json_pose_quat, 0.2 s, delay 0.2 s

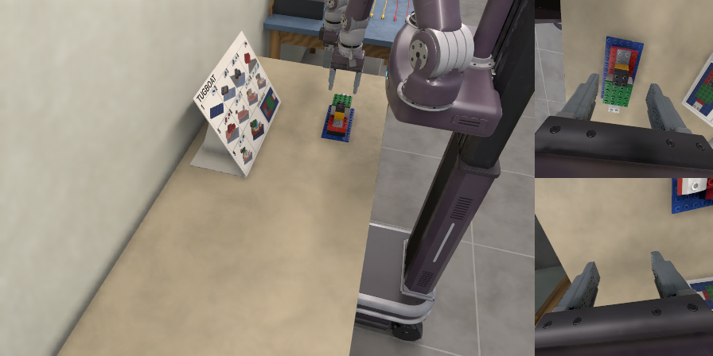R 352 -367 132, -1 1 -100, 0 100 1, 72. L 268 -106 192, 0 -1 -100, 100 3 0, 67. Base. Camera 195 1092 954, 18 -68 -71, -96 -27 2
{"right": {"position": [0.352, -0.367, 0.132], "rotation": [0.003, 0.002, -1.000, -0.004], "gripper": 0.072}, "left": {"position": [0.268, -0.106, 0.192], "rotation": [0.003, 0.698, 0.716, -0.002], "gripper": 0.067}, "base": [0.000, 0.000, 0.000]}

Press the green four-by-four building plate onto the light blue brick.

{"left": {"position": [0.266, -0.025, 0.207], "rotation": [-0.002, 0.698, 0.716, 0.001]}}
